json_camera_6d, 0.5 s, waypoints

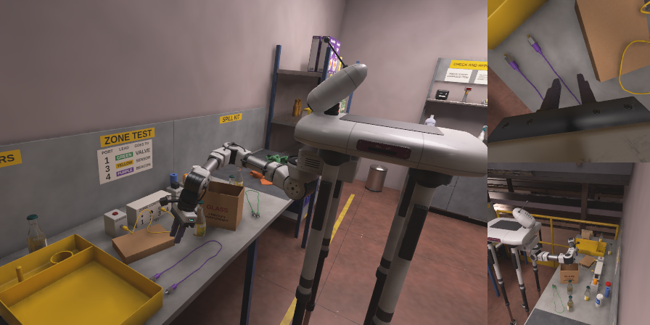R -253 274 1001, -36 91 20, -57 -39 73, 32. Base. Camera 1562, 9 -94 -32
{"arm": {"position": [-0.253, 0.274, 1.001], "rotation": [-0.740, -0.147, -0.656, -0.567, -0.388, 0.727], "gripper": 0.032}, "base": [0.000, 0.000, 0.000]}

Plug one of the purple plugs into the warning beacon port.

{"arm": {"position": [-0.215, 0.357, 0.888], "rotation": [-0.446, -0.051, -0.894, -0.839, -0.325, 0.437], "gripper": 0.032}, "base": [0.000, 0.000, 0.000]}
